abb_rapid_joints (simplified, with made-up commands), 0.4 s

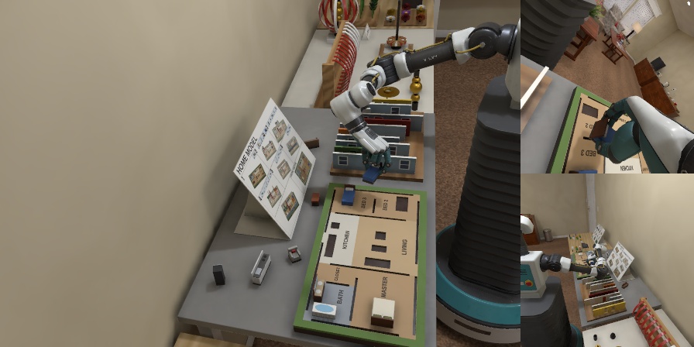R joints 13 66 102 105 -83 -73, 421 -389 142, 19 5 -98, 9 99 7, 30, tips 16 22 124, 24 68 126, 7 68 125, -10 43 56, -22 42 51. Torso joints 331. Base. Camera 1531 -23 1078, -63 -46 -62, -51 85 -12
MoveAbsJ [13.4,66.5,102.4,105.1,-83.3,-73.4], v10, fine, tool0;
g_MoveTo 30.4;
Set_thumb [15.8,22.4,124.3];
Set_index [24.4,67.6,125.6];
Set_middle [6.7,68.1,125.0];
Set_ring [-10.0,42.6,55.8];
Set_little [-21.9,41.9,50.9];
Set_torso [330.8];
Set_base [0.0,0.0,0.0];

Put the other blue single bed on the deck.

MoveAbsJ [15.2,60.2,103.9,101.3,-88.9,-74.9], v80, fine, tool0;
g_MoveTo 15.5;
Set_thumb [18.1,46.1,117.4];
Set_index [21.9,54.8,121.6];
Set_middle [6.1,57.4,121.1];
Set_ring [-10.5,42.1,56.4];
Set_little [-21.6,41.9,50.8];
Set_base [0.2,0.3,0.0];
